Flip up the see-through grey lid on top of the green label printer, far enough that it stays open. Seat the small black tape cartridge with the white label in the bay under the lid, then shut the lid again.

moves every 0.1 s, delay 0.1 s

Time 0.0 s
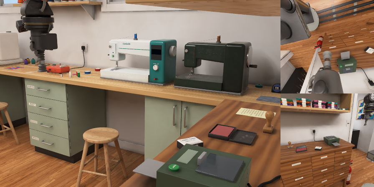C514 R440525424500600500552500585040e367475375

hold
B500505500
B500517500
B500533500
B500546500
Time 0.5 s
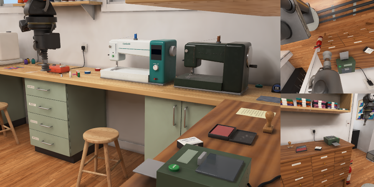C514 R442525427500600500552500585040e368475378

B500552499
B500553499
B500548500
B500537500
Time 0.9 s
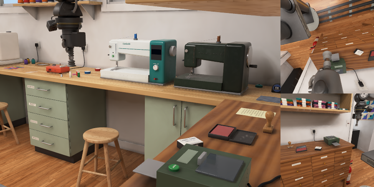C514 R454525447500600500552500585040e380475396

B500521500
hold
hold
hold
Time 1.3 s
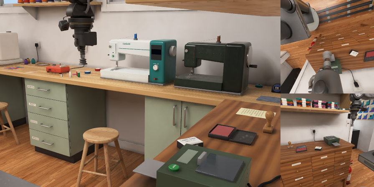C514 R458525453500600500552500585040e385475405

hold
hold
hold
R506503496
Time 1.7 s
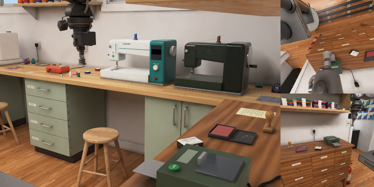C514 R458525453500600500552500585040e385475405

R513507491
R523512484500500499500
R530516479499500498500
R535518476
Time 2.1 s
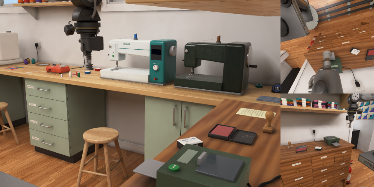C514 R465529448501600500552500585040e390474403

R538519474499500499500
R538520474499500498500
R537520475499500498500
R537519475499500498500
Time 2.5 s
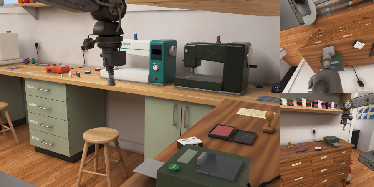C514 R482537437503600498552500585040e408475388

R538519474499500498500
R537519474499500498500
R537519475499500498500
R537519474499500498500e529516485
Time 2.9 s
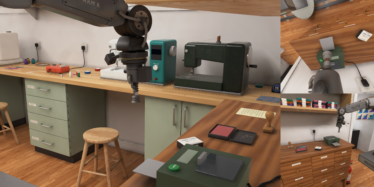C514 R500547424505600496552500585040e426481378

R538518474
R538517474
R538516475500500498500
R539515474
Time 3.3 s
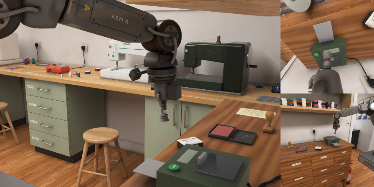C514 R515554414506600496552500585040e436488374

R539514474499500499500
R538514475e527525493
R535512478
R527509482
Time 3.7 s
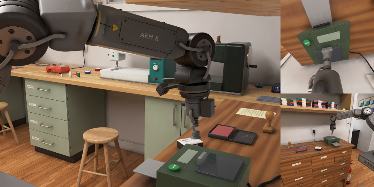C514 R532560402507600495552500585040e447498370

R517506490
R508502495
hold
R500500500
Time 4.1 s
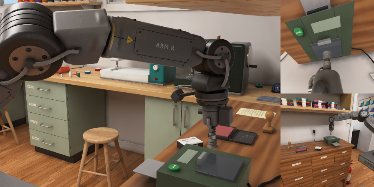C514 R538562398507600495552500585040e453504370

hold
R500501500
R499505500
R499510499500500500460
R499515499
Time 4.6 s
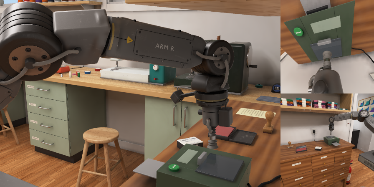C514 R538563398508600495552500585040e453504370

R500518499501500500500
R500516499
R500512499
R500509500
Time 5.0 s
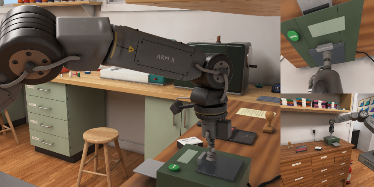C514 R538570397507600496552500585000e454505369

R500507500
hold
R499505501
hold
hold
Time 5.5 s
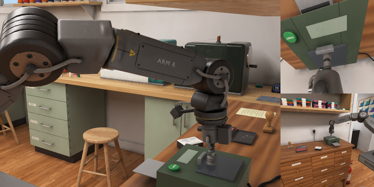C514 R538572397507600496552499585000e455506369

R499503501500500501500
R499501501501499503500
R499499501503499505500
R499496500504500506500
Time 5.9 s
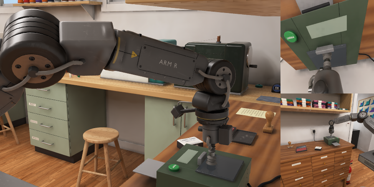C514 R538572397503600498552500585000e456507369

R500492500505500508500
R500489500506500510500
R501490499506500510500
R501491499505500508530
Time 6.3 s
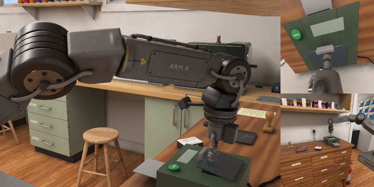C514 R538569397491599506552500586000e459511369

R501495499
R500497500
R500498500
R500500500500500500500
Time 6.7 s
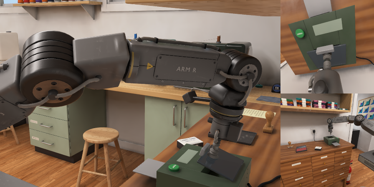C514 R539567397485598509552500586040e461515370

hold
R500500500
hold
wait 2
R501492499498500497500
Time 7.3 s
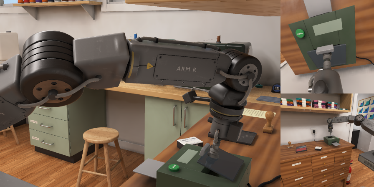C514 R539567397485598509552500586040e461515370

R502484499495500493500e493488499
R500480501493500489500
R496479503492500487500
R487484507491500485500
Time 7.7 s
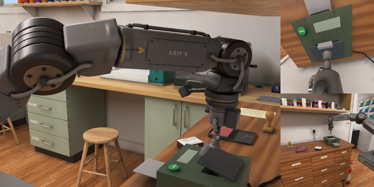C514 R539561397497600501552500586040e458510370

R481491511491500484500
R481499511491500485500
R485506509491500485500
R490514506491500485500
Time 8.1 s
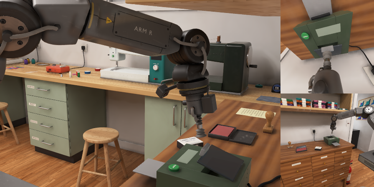C514 R532558401521597487552501586040e445495372

R493520504491500485500
R495525503491500485500
R496524502492500485500e496495513
R503517498494500489500
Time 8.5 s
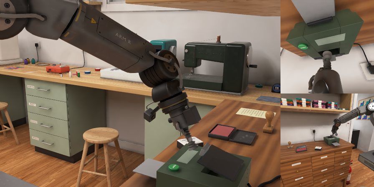C514 R529567403542587474552501586040e438488378

R510510494497500494500
R511501493
R510492494499500499500
R510485494
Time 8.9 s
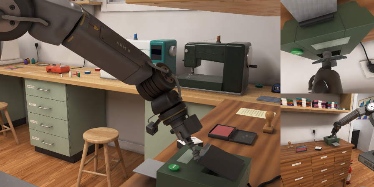C514 R532570401549582470552500586040e439489379

R510481494500500500500
R513479492
R515479491
R518482490
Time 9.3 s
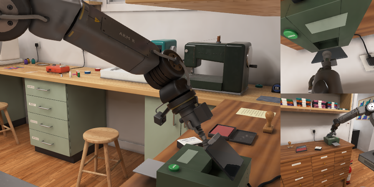C514 R537561398549582470552500586040e439489378

R520485488
R522489487
R522493487
R520497489
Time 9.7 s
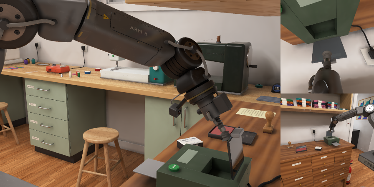C514 R546556392549582470552500586040e443492376

R515500491
R509500495
hold
R500500500
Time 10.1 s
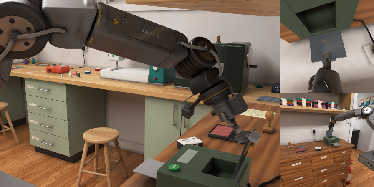C514 R552555389549582470552500586040e447496375

hold
R499500501
R494500507502502503500
R488501515505504506500e501501500
R481503526507505509500e502501502
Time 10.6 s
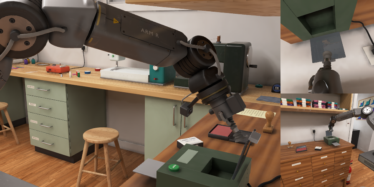C514 R550555391546584471554500584040e447495376

R475504535509506511500e502501506
R473505543509507510500e502500510
R474506546507506509500
R475506547506505509500
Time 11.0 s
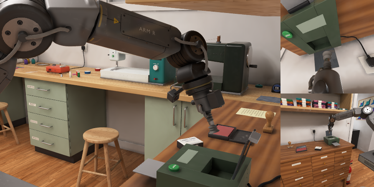C514 R539557408531593478561498579040e447496378

R475506547507504508500
R476506548507504508500
R478507548506505508500
R487509550506505508500e516515518
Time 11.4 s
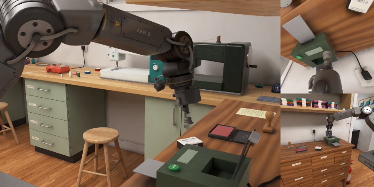C514 R529560429518597486567498574040e449496385

R497509551507505508500e522524522
R510512549508506509500e527535529
R519515546507505508500
R522524539505503506500
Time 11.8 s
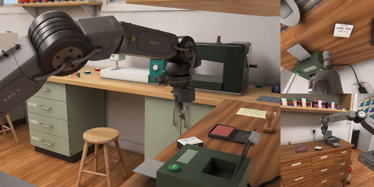C514 R530564451505600496573499568040e458506395

R519530532503502503500
R513526522502501501500
R508519513
R504510505
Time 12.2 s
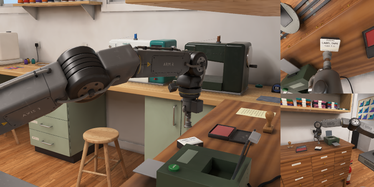C514 R537576463499600500575501566040e466525411

hold
hold
hold
hold
hold
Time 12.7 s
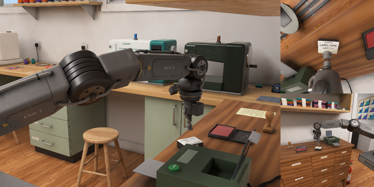C514 R537577464500600500575500566040e467527413

R501499500
hold
R500500500
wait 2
R501507499
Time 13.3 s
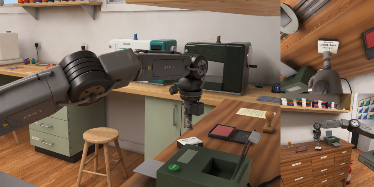C514 R537577464500600500575500567040e467527413

R502515499500500500460
R502520499
R501521499
R501517499
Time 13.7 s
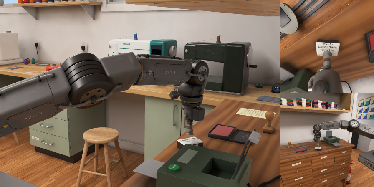C514 R538583464500600500575500566040e467529412

R501512500
R500507500
hold
hold
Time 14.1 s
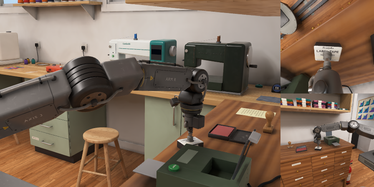C514 R538587463500600500575500566000e468530412

R499503500
R499497500
R498488500
R497473499
R496465498
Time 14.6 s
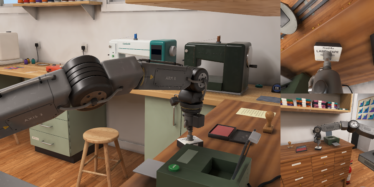C514 R538585463500600500575500566000e468529412

R496470498
R497480499
R499489500
hold
